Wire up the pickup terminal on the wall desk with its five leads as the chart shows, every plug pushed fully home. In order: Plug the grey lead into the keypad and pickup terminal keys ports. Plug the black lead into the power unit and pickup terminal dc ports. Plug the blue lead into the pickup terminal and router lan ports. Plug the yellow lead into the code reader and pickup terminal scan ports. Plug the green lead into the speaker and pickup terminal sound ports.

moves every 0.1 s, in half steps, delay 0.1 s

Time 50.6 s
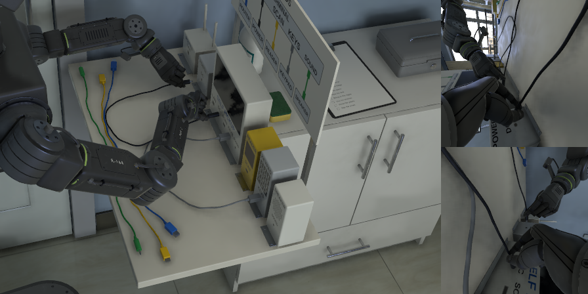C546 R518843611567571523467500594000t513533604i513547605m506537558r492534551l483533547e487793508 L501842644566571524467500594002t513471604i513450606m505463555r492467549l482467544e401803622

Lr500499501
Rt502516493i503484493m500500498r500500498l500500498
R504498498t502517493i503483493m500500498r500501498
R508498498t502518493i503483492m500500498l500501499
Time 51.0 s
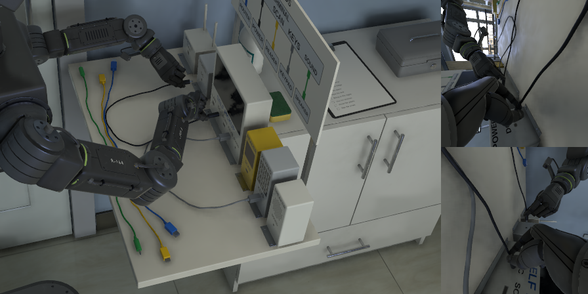C546 R518843611567571523467500594000t513533604i514547605m506537555r492534549l482533544e487793508 L501842644566571524467500594002t513472604i513450606m505463556r492465550l482466544e401803622

R513498499m500501498
R514498497
R517498497
R518498498
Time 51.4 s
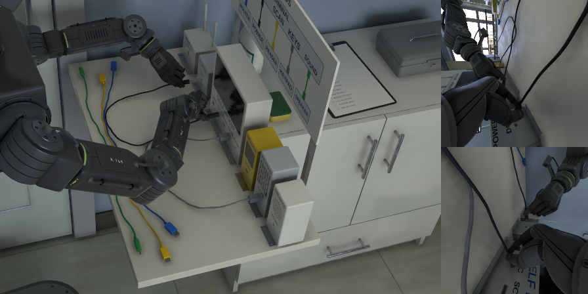C546 R519842612566571524467500594000t515534604i517547606m506538553r492535548l482534544e487792509 L501842644566571524467500594002t513472604i513450606m505463556r492465550l482466544e401803622

hold
hold
hold
R519502501
R522500500
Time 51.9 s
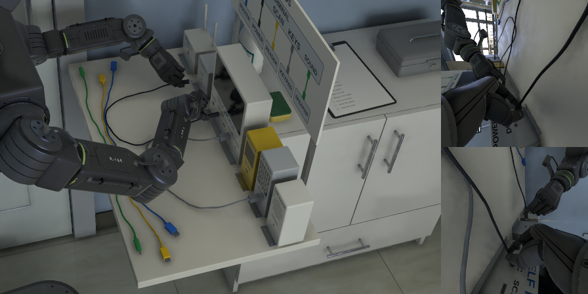C546 R520842611566571524467500594000t515534604i517547606m506538553r492535548l482534544e487792509 L501842644566571524467500594002t513472604i513450606m505463556r492465550l482466544e402803622

R523500501
R522502500
hold
hold
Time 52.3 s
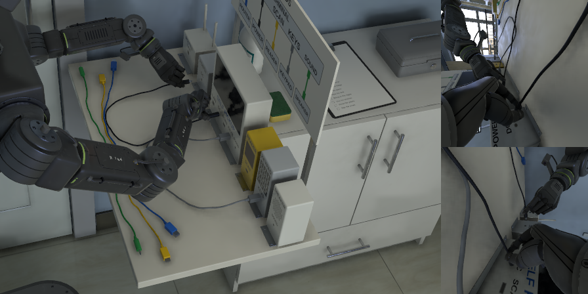C546 R520842612566571524466500594000t517534604i517548606m506538553r492535548l482534544e488791510 L501842644567571524467500594002t513472604i513450606m505463556r492465550l482466544e402803622

hold
R514504497t498516493r500501499l500501499
R508502498t497509496i498487495m500499502r500500501l500500501
R502500497t496495499i496500498m500498506r500498503l501498502
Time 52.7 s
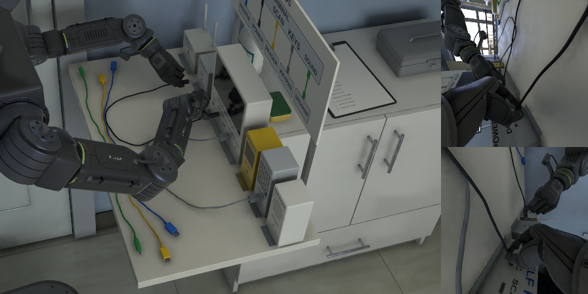C546 R520841612566571524466500594000t517534604i517548606m506538553r492535548l482534543e488791510 L501842644567571524467500594002t513472604i513450606m505463556r492465550l482466544e402803622

R496498495t496486501i496510500m500499506r500499505l500499504
R487492491t497485500i498513500m500500505l500499504
R473486486t498486501i498514501r500500503
R457478481t499494500i499507500m499500502
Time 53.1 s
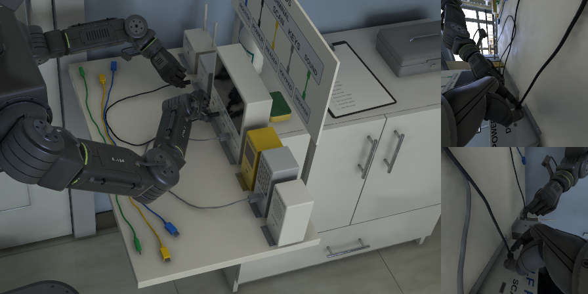C546 R520841611566571523467500594013t513522604i513557605m506537559r492534552l482533548e488792509 L502842644566571523467500594002t513471604i513450606m505463556r492465550l482466544e402803622

R450476481t500499500i500501500m499500503r500500502l500500502
R451476479i500498500r500500502
R456480482m500500502
R471486485
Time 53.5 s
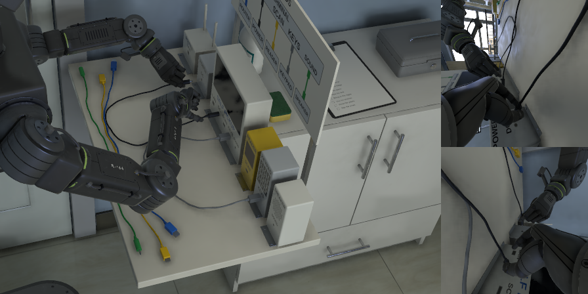C546 R512838609567571523467500594018t512518604i513561605m505536562r492534555l482532550e487795504 L501842644566571524467500594002t513471604i513450606m505463556r492465550l482466544e401803622

hold
hold
hold
R497498498
hold
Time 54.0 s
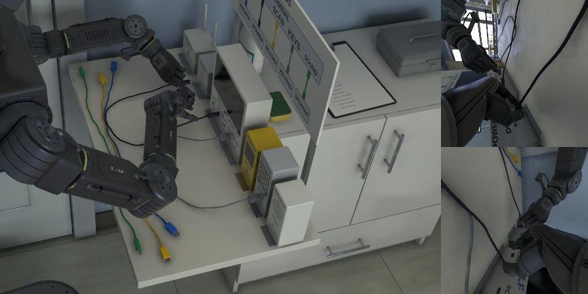C546 R510837608567571523467500594017t512519604i513560605m505536562r492534555l482533550e487796502 L501842644566571524467500594002t513471604i513450606m505463556r492465550l482466544e401803622

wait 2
L506498499500498500500
L513498502499498502500
L521498505499496502500
L523496506
